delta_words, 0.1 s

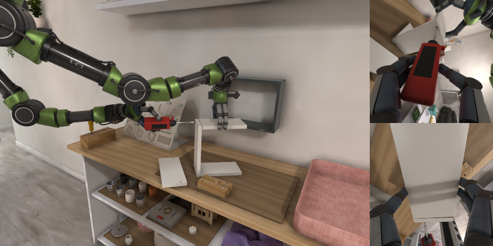R 147 292 941, 2 100 0, 14 -1 -99, 93, tips 0 -54 145, 12 57 146, -12 56 147. L -108 293 932, 92 32 -23, 18 -86 -47, 35, tips 0 19 141, 12 -33 148, -12 -32 148. Base. Camera 1314, 0 30 95, 100 -1 0

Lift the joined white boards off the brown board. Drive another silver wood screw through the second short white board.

R left 5 ccw 1 tipleft 1 close 15t500541494i500464497m500464497 L right 6 up 2 away 2 tipaway 1 close 15t500472487i500536488m500535487 B500500500
